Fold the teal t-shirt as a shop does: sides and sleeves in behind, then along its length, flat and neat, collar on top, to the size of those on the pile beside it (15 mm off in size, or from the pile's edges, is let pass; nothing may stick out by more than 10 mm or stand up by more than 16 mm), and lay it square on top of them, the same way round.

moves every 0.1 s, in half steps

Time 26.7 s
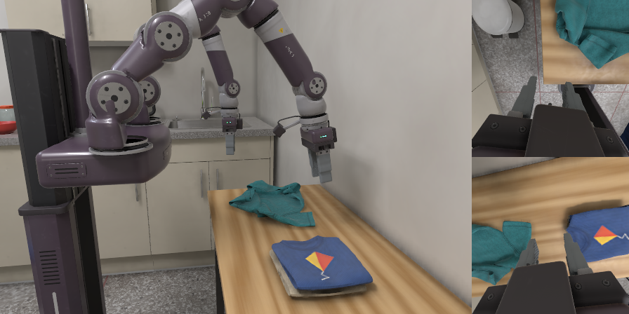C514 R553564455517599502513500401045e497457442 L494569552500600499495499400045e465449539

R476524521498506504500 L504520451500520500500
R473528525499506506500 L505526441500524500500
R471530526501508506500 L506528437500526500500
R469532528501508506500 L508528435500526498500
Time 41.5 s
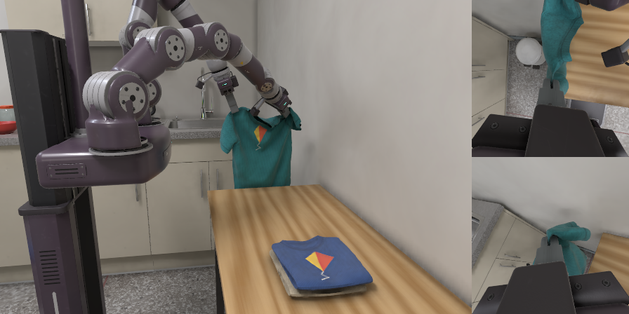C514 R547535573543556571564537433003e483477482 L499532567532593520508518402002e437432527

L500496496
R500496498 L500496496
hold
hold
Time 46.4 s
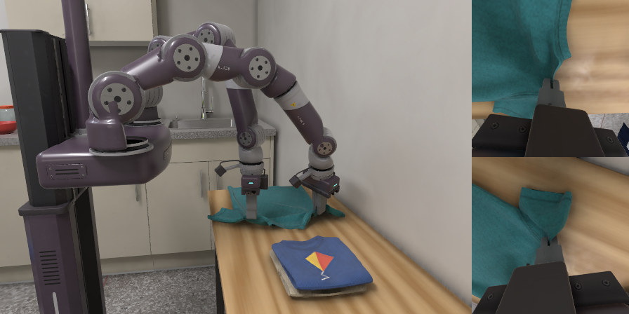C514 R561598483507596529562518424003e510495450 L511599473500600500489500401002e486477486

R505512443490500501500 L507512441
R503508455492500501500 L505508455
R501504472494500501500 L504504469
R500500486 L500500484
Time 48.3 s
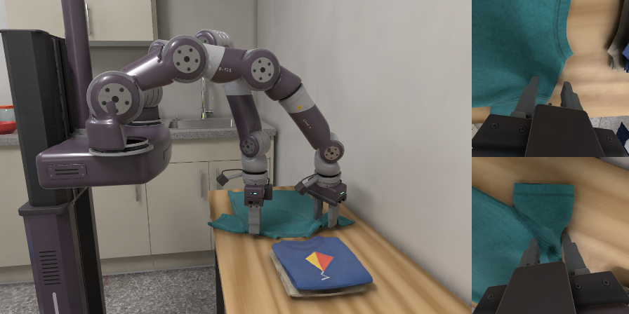C514 R562601473506597524562515423040e511496446 L512601462500600500487500401040e485482479

R498498502
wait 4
L498498502
L498498504
hold
hold
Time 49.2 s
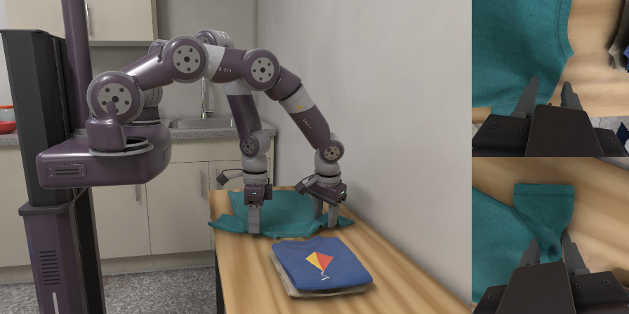C514 R562601473506597524562515423040e511496447 L513601462500600500487500401040e485482480

hold
R498484498 L498484500
R498466496 L498466500
R495446493 L498446500
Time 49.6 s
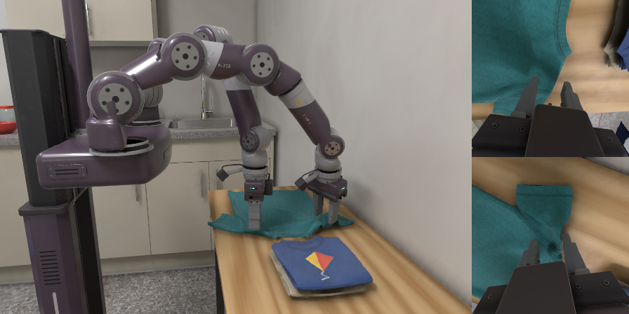C514 R562596473506597524562515423040e511494446 L513597462500600500487500401040e484479480

R495434489498502500500 L497436504
R494436483496508498500 L494432515500498500500
R495444476494514499500 L489438529500496500500
R497454472494518499500 L484444552500494500500
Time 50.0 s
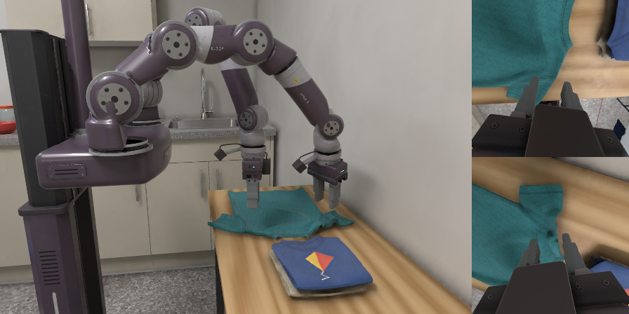C514 R562584468509598520557512419040e507482444 L511583466501600499489499401040e480468485

R496458468494518499500 L479448575500494500500
R496464466492518497500 L475454596500492500500
R496468468492520497500 L474462604502492502500
R496472470492520497500 L475472606502494502500
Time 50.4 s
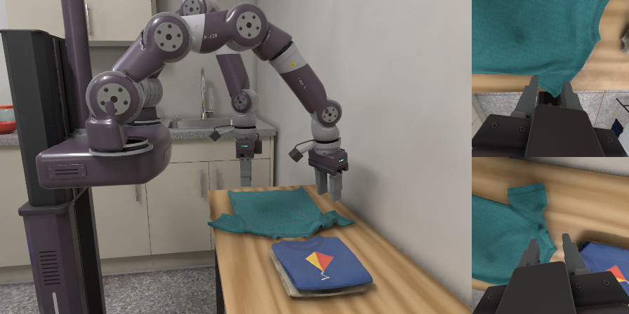C514 R561577461513598514545507411040e504474442 L506574486500600499494499400040e476456497

R497476472492518499500e494490497 L478480603502494500500e497468561
R497478476494516499500 L484486597502492500500
R497480478496512498500 L487490592502492502500
R495482478498512498500 L487494592502492502500
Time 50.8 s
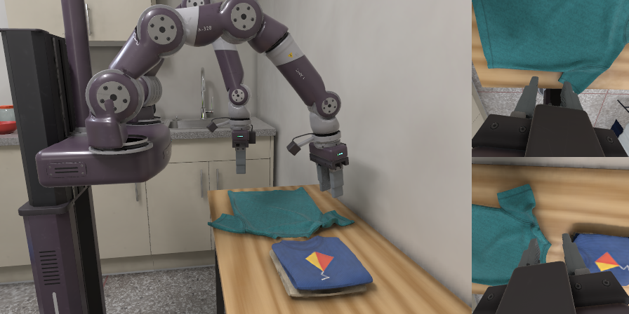C514 R561573456515598509535503406040e502471441 L503572505500600499499499400040e475451509

R496482480498512500500 L487494592502492500500
R496482480498512500500 L485494592502492500500
R496484480498510498500 L485494592502492500500
R498486482498510498500 L487496594502492500500
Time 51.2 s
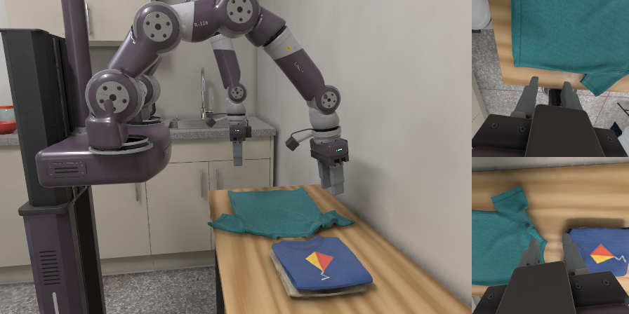C514 R560570452517598506527501404040e500468439 L500571524501600498505498400040e473449522

R498486484498512498500 L488496596502492500500
R496490484498512500500 L486498596502492502500
R496490486498512500500 L486498596502492502500
R499492488498510500500 L487498590504494500500
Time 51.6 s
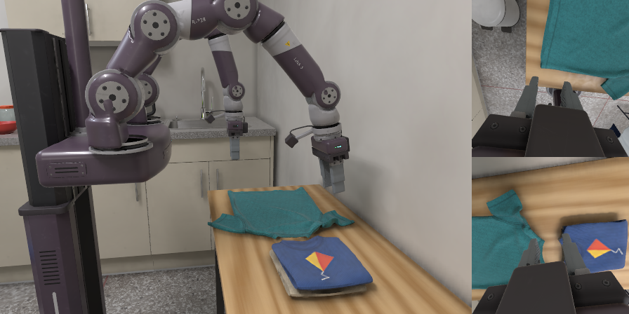C514 R560568449517598503519500402040e499466438 L498570544500600498510498401040e471449534

R499494490498510498500 L488498580504494500500
R497496492500508498500 L491498561502494500500
R497498494 L493498543
R500498496500502500500 L495500523
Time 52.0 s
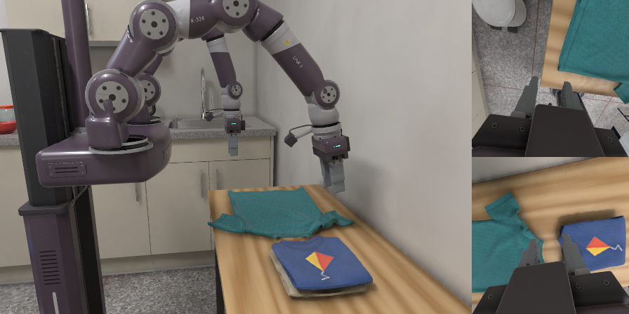C514 R560568448518598502514500401040e498465437 L496570556501600498513498401040e469450542

hold
R498498500
hold
hold
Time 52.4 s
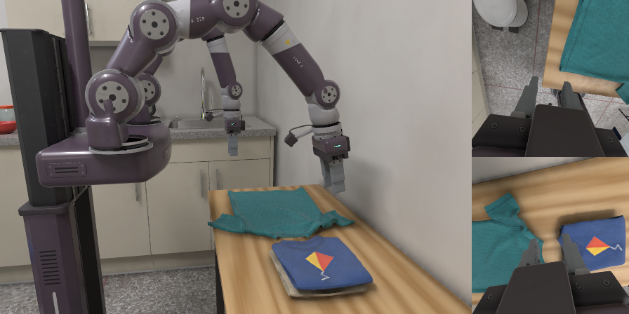C514 R560567448518598502514499401040e499465437 L496570556501600499513499401040e469450542

hold
R498498498
R498498496 L500498498
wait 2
L498498498
hold
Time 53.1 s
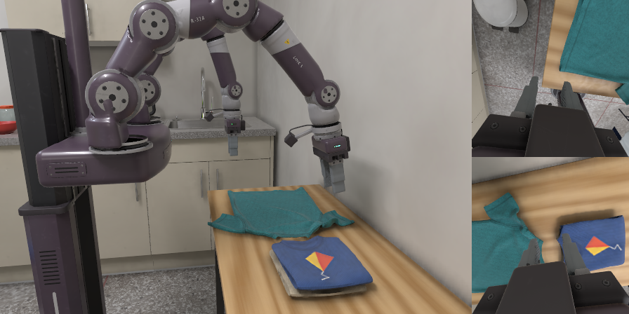C514 R560567448518598502514499401040e498465437 L496570556501600499513499401040e469450542

R494500501500498500500 L498500498500502500500
R486504504498492500500 L498502496500508500500
R473506509498486502500 L497506494500514500500
R459510513498480502500 L497510492500522500500
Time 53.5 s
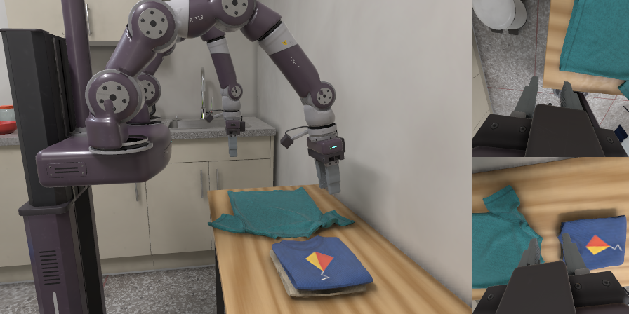C514 R557569449517599502521499402040e498465438 L496571555500600499506499400040e469450542

R450514518498474502500 L497512490500528500500
R442516521496468502500 L497514490500534500500
R440516521496466502500 L497514490502534500500
R440516521496466502500 L497514488502534500500
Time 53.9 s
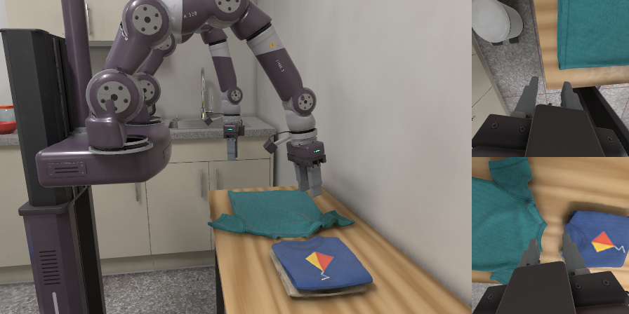C514 R545572453515599503543496410040e494462440 L496575553500600500482500402040e472452542

R438518522497466504500 L496516486500536500500
R436518522497466504500 L497516488500536498500
R438518522498466504500 L497516488500536498500
R438518522498466504500 L497514488500536500500
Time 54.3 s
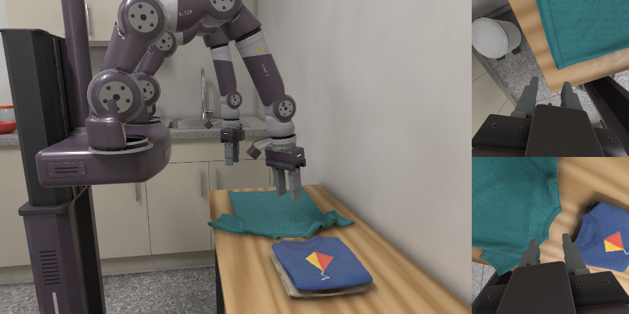C514 R532576458512599504564496423040e490461443 L495578551500600499457499410040e474455542

R438518522496466502500 L497514488500536500500
R438518522496466502500 L497516488500534500500
R438518522498466504500 L495516489500534500500
R438518520498466504500 L497516488500536500500
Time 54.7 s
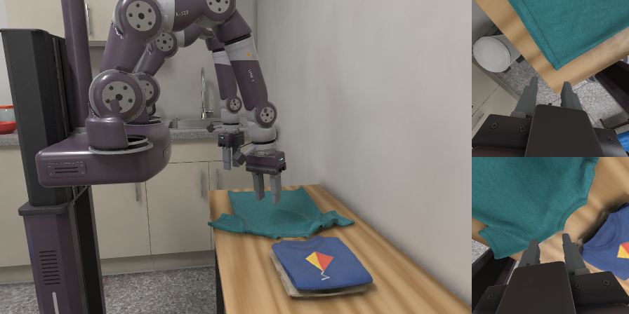C514 R519581463509600505581496441040e487461447 L495582549499600499435499424040e476458541

R438516522496466502500 L497514488500536498500
R438518522496466502500 L497514488500534498500
R438518522497468504500 L495516489500534500500
R438518520498466504500 L497516488500536500500
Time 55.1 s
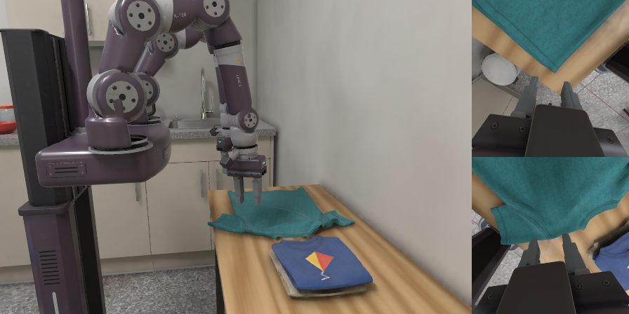C514 R507585467506600503593496463040e484462452 L494586547499600499418499443040e479460540

R438518522498466504500 L499516488500536500500
R438518522496466502500 L497514488500536500500
R438516522496466502500 L497514488500534500500
R438516522498466502500 L497516488500534498500
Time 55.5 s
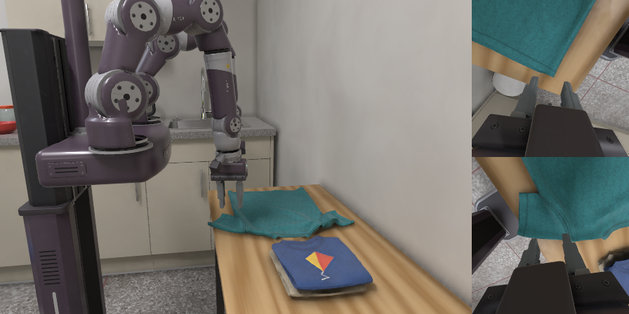C514 R494589472503600502599497488040e479464459 L494589544499600499406499466040e481463539

R440518519498468504500 L497516490500534498500
R444516517498470504500 L497512490500532500500
R453512514498476502500 L497510490502526500500
R465510510498482502500 L499506492502518500500
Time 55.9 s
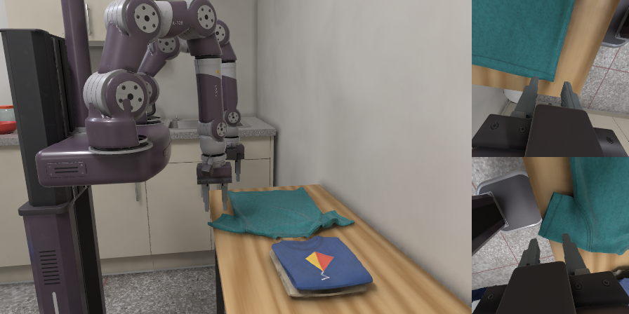C514 R484592475501600501600499507040e475466465 L494592543499600500401499487040e482466538

R479506507498490500500 L500502496500510500500
R490502501500496500500 L500500498
hold
hold
